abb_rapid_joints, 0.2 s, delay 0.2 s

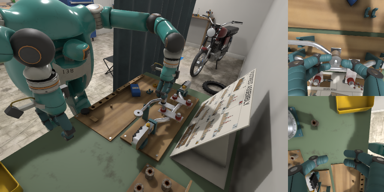R joints 97 80 -80 113 101 -83 -124, 428 -268 993, 0 0 -100, -100 6 1, 34, tips 0 -26 130, 12 25 131, -12 25 130. L joints 92 48 -73 80 91 -87 -38, 549 151 949, 2 -1 -100, -1 100 -1, 21, tips 0 19 129, 12 -17 130, -12 -19 130. Torso joints 472. Base. Camera 762 -406 1346, -41 71 -57, 83 55 9
T_ROB_R: MoveAbsJ [96.6,79.7,-79.8,112.6,101.4,-83.4,-123.6], vmax, fine, tool0;
T_ROB_R: g_MoveTo 34.0;
T_ROB_R: Set_thumb [0.0,-26.2,130.0];
T_ROB_R: Set_index [11.5,25.0,130.7];
T_ROB_R: Set_middle [-11.5,24.6,130.4];
T_ROB_L: MoveAbsJ [92.3,48.2,-72.6,80.0,91.0,-87.5,-38.2], vmax, fine, tool0;
T_ROB_L: g_MoveTo 20.5;
T_ROB_L: Set_thumb [0.0,19.3,128.9];
T_ROB_L: Set_index [11.5,-17.5,130.1];
T_ROB_L: Set_middle [-11.5,-19.2,130.5];
Set_torso [472.5];
Set_base [0.0,0.0,0.0];

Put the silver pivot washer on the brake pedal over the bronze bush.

T_ROB_R: Set_thumb [0.0,-26.4,129.1];
T_ROB_R: Set_index [11.5,24.6,130.7];
T_ROB_R: Set_middle [-11.5,24.7,130.3];
T_ROB_L: MoveAbsJ [92.4,48.2,-72.6,79.9,91.1,-87.6,-38.2], vmax, fine, tool0;
T_ROB_L: g_MoveTo 21.4;
T_ROB_L: Set_thumb [0.0,20.3,128.5];
T_ROB_L: Set_index [11.5,-18.5,130.6];
T_ROB_L: Set_middle [-11.5,-20.2,130.9];
